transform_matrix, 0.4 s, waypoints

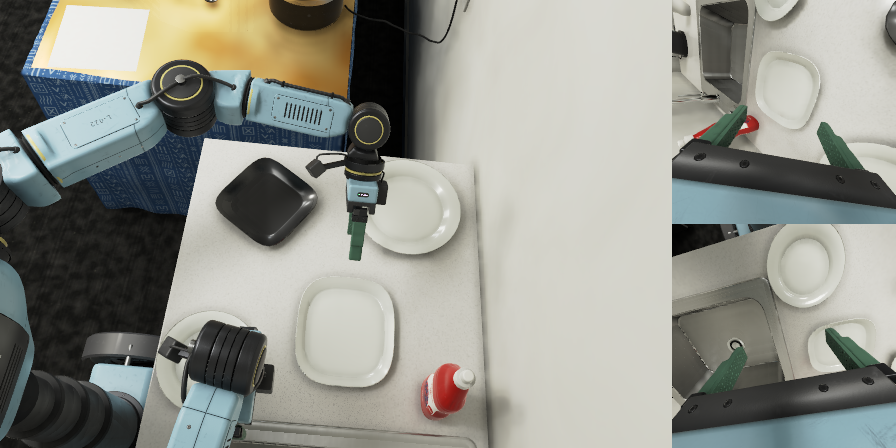R 421 18 1120, 0 0 -100, 0 100 0, 110. L 572 300 1060, 0 -66 -76, -1 76 -66, 98. Camera 505 -106 1924, 3 45 -89, 99 7 7
right matrix: -1.000 0.000 0.000 0.421 0.000 1.000 0.000 0.018 0.000 0.000 -1.000 1.120; gripper: 0.110
left matrix: -1.000 -0.010 -0.002 0.572 -0.007 0.755 -0.656 0.300 0.008 -0.655 -0.755 1.060; gripper: 0.098

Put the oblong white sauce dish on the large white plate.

right matrix: -1.000 0.000 0.001 0.421 0.000 1.000 0.000 0.018 -0.001 0.000 -1.000 1.120
left matrix: -1.000 -0.008 0.001 0.572 -0.006 0.755 -0.655 0.301 0.004 -0.655 -0.755 1.032; gripper: 0.070
